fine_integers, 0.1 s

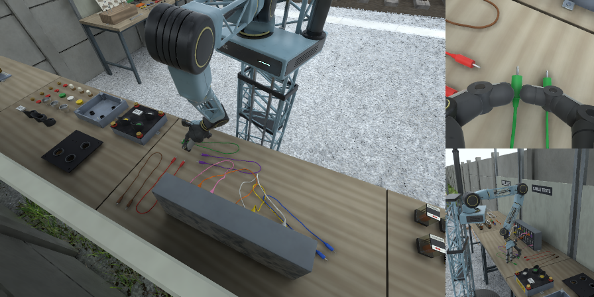R 447 -96 54, 39 -54 -74, -77 -63 5, 6, tips 0 -19 159, 30 107 171, 0 10 161, -30 111 167. Camera 781 546 855, -43 -46 -78, -70 71 -3
44737,-9555,5433,24009,-11114,8820,561,0,-1887,15889,3034,10708,17090,0,1004,16080,-3034,11108,16733

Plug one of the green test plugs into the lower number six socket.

44842,-9580,5472,23990,-11116,8837,0,0,-1012,15380,3034,10672,17062,0,-315,15330,-3034,10308,17232
